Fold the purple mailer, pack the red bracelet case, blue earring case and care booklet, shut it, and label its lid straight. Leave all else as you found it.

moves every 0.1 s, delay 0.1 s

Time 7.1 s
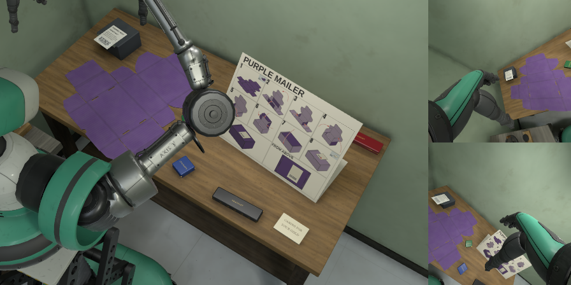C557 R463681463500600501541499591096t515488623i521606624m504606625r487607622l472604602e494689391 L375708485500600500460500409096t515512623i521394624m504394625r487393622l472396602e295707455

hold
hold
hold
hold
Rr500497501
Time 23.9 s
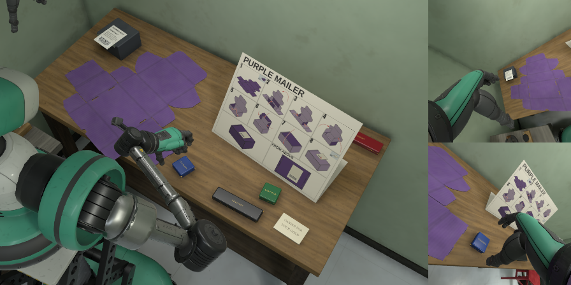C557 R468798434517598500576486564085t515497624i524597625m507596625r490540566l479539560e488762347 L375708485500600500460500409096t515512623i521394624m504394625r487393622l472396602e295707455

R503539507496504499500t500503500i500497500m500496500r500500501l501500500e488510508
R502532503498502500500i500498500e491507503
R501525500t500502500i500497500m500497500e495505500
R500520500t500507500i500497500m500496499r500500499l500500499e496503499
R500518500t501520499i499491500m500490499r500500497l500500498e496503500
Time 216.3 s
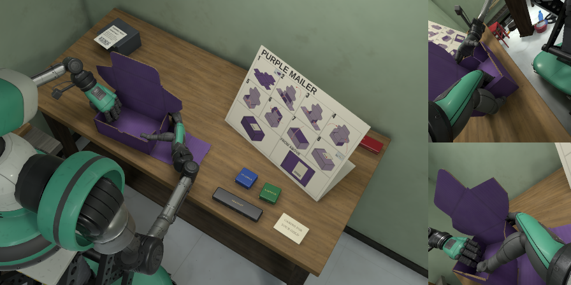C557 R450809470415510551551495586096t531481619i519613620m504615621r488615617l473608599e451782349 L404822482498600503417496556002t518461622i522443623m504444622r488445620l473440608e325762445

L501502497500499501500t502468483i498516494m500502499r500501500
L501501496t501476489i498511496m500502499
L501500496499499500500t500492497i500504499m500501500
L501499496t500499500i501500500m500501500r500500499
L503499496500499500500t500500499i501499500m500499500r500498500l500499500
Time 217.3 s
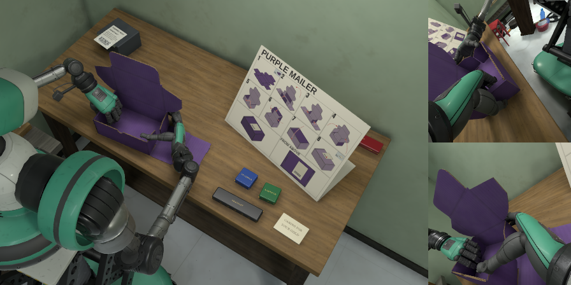C557 R450809470415510551551495586096t531480618i520613620m504615621r488615617l473608599e451782349 L405821480495600504416494553013t518470624i522441624m504442622r488443620l473438608e324762444

L504499498t498506500i499487501m500490502r500490501l500492500
L504499498501499501500t497505500i499493500m500493501l500495500
L504499499t497508500i499494501m500489501r500492501l500492500
L503499499t498506500i500499501m500491501r500495500
Li500501501
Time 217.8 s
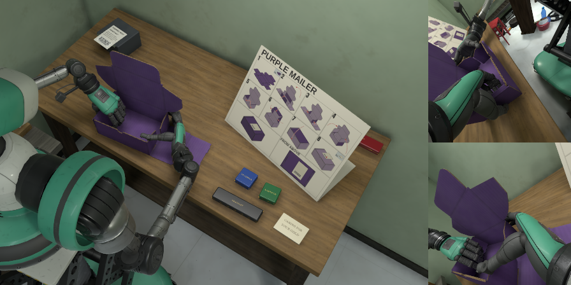C557 R450809470415510551551495586096t531480618i520614620m504615621r488615617l473608599e451782349 L406821479494600504415493552039t515480624i521425625m504427625r488429621l473426609e325762444

Lt500499500i500502500m500501500
Lt501498500m500504499
Lm500504500
Lt501498500i500503499m500500501r500501500l500502500
Lt501492499i500506499m500501500r500505500l500505500
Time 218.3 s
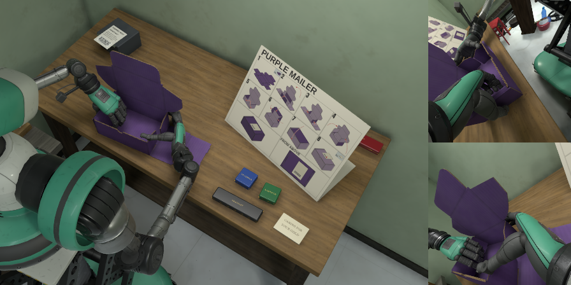C557 R450809470415510551551495586096t531480618i520614620m504615621r488615617l473608599e451782349 L407821479494600504415493552042t515482624i521425626m504425625r488426621l473423609e325762444

Lt501486498i500508499m500502499
hold
Lt501490499m500502500r500502500l500503500
L502500499t500494499i500501500r500502500
Lt500497500i500499500m500500501
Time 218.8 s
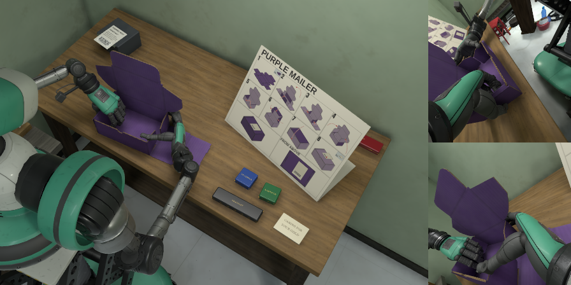C557 R450809470415510551551495586096t531480618i520614620m504615621r488615617l473608599e451782349 L406821479494600504415492552033t515477624i521432625m504427625r488431621l473429609e325762444

L502500500t500498500m500499500
L502500505499502499500t500499500i500501500r500499500l500499500
L502501511498505497500t500499500i500499500m500504500r500498500l500498500
L502501514497505496500t500492499i500503500m500503500r500502500l500502500
L500501513497504496500t502478494i499510497m500505498
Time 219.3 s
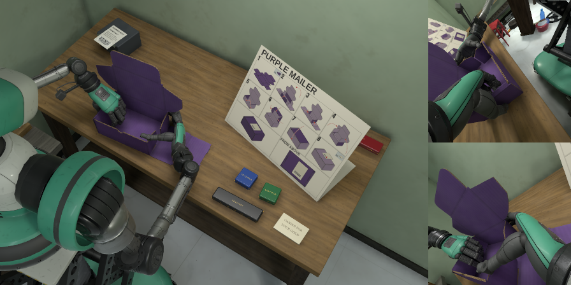C557 R450809470415510552551495586096t531480618i520614620m504615621r488615617l473608599e451782349 L407821481496600503417495555034t515478624i521430625m504427625r488431621l473429609e327762445

L500500508499503498500t504465486i499519494m500508497l500502500
L500500503t504463482i499521492m500509496
L501499500t503468484i500515494m500506498
L502498499t503470485i500517494m500506499r499503500l500504500
Lt503471486i499519493m500505500r499505500l500505500
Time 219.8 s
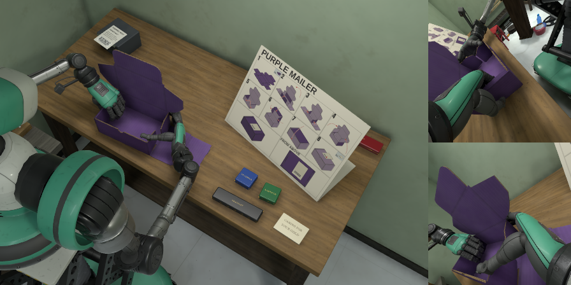C557 R450809470415510552552495586096t531479618i520614619m504615621r488615617l473608599e451782349 L406821485499600501419499558007t516462620i521440623m504438621r488434621l472432609e329761447

L503498498t503471485i499520492m500505499r500505500l500505500
L502499498t503469484i499521491m501506499r500505500l500505500
Li499521491m501506498
L502499499t504469484i500522491m500506498r500503500l500503500
Lm500507497
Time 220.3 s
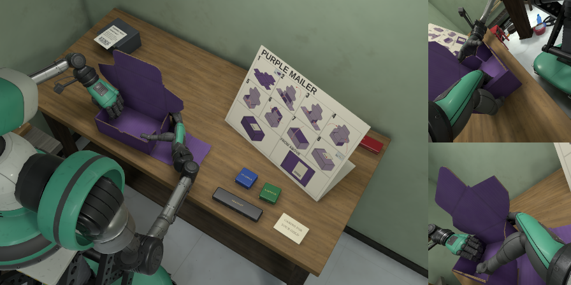C557 R450809470415510552552495585096t531479618i520614619m504615621r488615617l473608599e451782349 L405821486499600501419499558003t515460621i520441624m505442622r487441621l472439609e329761447

L502499499
L501499500t504469483i500523490
hold
hold
hold
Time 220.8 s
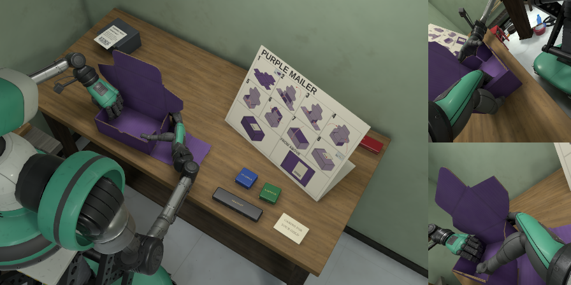C557 R450809470415510552552495585096t531480618i520614619m504615621r488615617l473608599e451782349 L405821486499600501419499558003t516460622i521441625m504442623r487443621l472441609e329761447

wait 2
R498501500496497502500e512497498 Lt502470483i498523489m500508496
R499496500489495506500
R506493498488495507500t488505502i501497501m500495502r500491505l499496503 Lt503468483i498526488m501511495r500503500l500503500
R514491494490496506500
R526491487493497504500t498498499i500501500m500501499r500502499l499504497 L500500499500500500500r501506498
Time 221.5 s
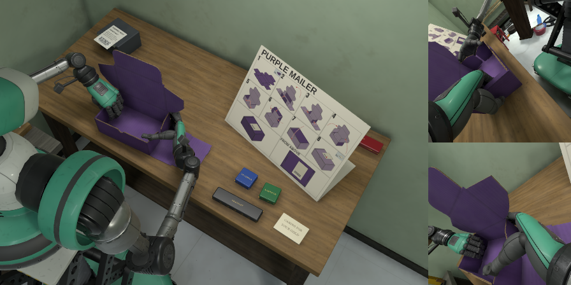C557 R451807469412510546547510588096t517481619i521613620m504613622r488613618l473607600e460780347 L406821486500600501419499558003t515459622i520441625m504442623r487443621l472441609e329761447

R535492482496498501500t499497499i500501500l500504497
R537491480498498497500i500501500l500504497 Lt503466481i497524488m499511494r501506497
R531490482498497492500i500499501m500499500r500501500
R519489486497496487500t500501501m500499501l499504497e526484487
R508489490497495484500t500502501i500498501m500498501r500498501l499502499
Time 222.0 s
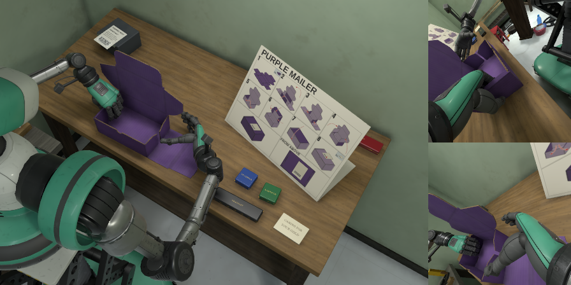C557 R467802460410516541544517588096t515480619i521613620m504614621r488614618l473607600e471774341 L406821485500600501419499558003t515460622i521442625m504443623r488444621l472444609e329761446

R502489493497494482500
R500489494497494482500t500502501i500498501m500498501r500498501l499500500
R498489495497493482500t500505501i500496501m500499500
R497489495497493482500t500502501i500498501m500499501r500498501l500499501
R497489495497494481500t500504501i500497501m500499500
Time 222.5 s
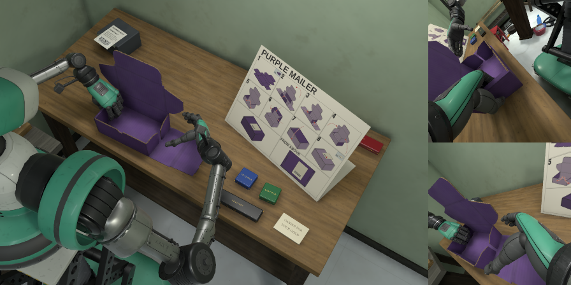C557 R469798456417546530538509592096t515484621i521610622m504611622r488612619l471608600e484765336 L406821485500600501419499558003t515460622i521442625m503443623r488445621l472444609e329760447

R498489495497494481500t500512503i500493502m500497501r500498501l500498501 Lt503467482m502512494r500504499
R497489495497494482500t500501501i500499500m499500500 L500499500
R497490495497494482500t500508502i500496501m500497501r500498501l500498501
R497489495497494482500t500495499i500503500m500498502 Lm499512493r501505498
R496489494497493482500t500496500i500503500m500499502r500498501l500499501
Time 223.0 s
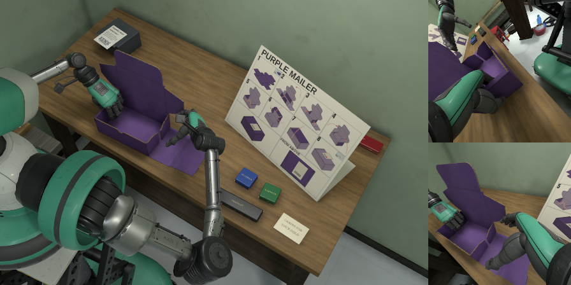C557 R468793453435574519530502595096t515491623i521605623m504609623r488609620l472606601e493755335 L406821485500600501419499558003t516461622i521442625m506443623r487445622l472444609e329760447

R496490494497493482500t500495499i500501500m500498501l500499501
R496491495497494483500
R498494497498497489500
hold
hold
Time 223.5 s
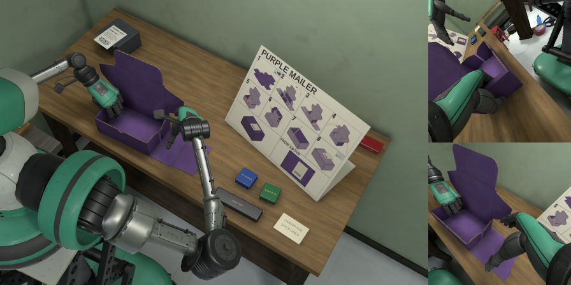C557 R467789450458590509521500598096t515487623i521606624m504606625r488607621l472605602e497751337 L406821485499600501419499558002t515461622i521442625m503444623r487445621l472444609e329760447

hold
Lt503467483m502512492
hold
R499498499
hold
